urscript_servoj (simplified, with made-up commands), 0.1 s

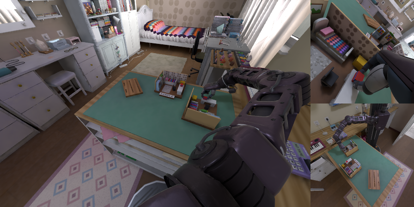R joints 23 99 -60 56 -18 61 87, 301 -613 73, 0 0 -100, 89 46 0, 9, tips 13 25 104, 13 54 105, 6 38 53, -8 36 48, -18 35 44. Torso joints 597. Base. Head -38 46. Camera 113 -53 529, 55 -43 -72, -62 -79 0
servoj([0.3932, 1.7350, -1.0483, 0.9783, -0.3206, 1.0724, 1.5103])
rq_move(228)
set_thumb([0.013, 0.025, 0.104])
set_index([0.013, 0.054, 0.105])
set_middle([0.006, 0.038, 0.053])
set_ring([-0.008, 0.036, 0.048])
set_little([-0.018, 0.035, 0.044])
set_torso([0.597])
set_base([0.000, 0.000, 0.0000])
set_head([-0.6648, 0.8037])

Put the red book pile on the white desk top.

servoj([0.3929, 1.7311, -1.0524, 0.9783, -0.3174, 1.0678, 1.5062])
rq_move(255)
set_thumb([0.017, 0.061, 0.084])
set_index([0.020, 0.018, 0.083])
set_middle([0.006, 0.037, 0.053])
set_ring([-0.008, 0.036, 0.047])
set_little([-0.017, 0.035, 0.044])
